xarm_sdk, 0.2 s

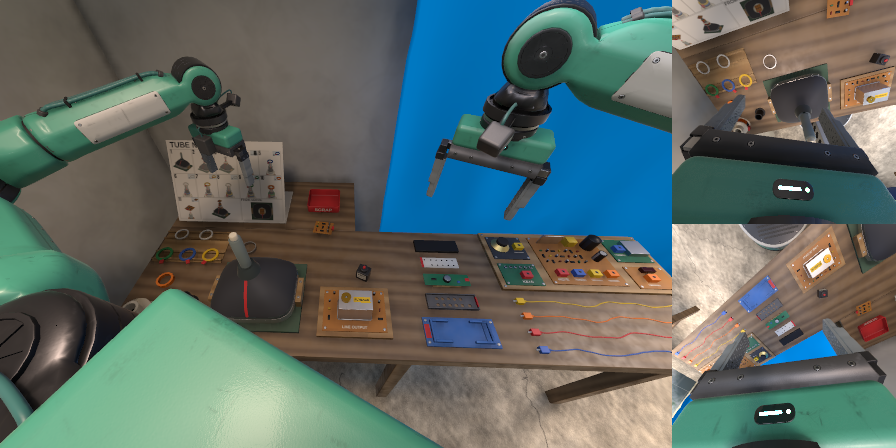R 501 -9 453, 0 0 -100, 0 100 0, 110. L 468 513 351, 0 0 -100, 0 -100 0, 110. Base. Camera 126 41 727, 61 31 -73, 46 -89 0
right.set_servo_cartesian([501.2, -9.3, 453.3, -179.8, -0.1, 180.0])
right.set_gripper_position(850)
left.set_servo_cartesian([468.1, 512.8, 350.7, 179.8, 0.2, 0.0])
left.set_gripper_position(850)
base.move(0.0, 0.0, 0.0)

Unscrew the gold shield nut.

right.set_servo_cartesian([501.9, -9.9, 453.3, -179.9, -0.1, 180.0])
left.set_servo_cartesian([468.6, 512.2, 351.0, 180.0, 0.1, 0.0])
base.move(24.4, 39.9, -2.5)
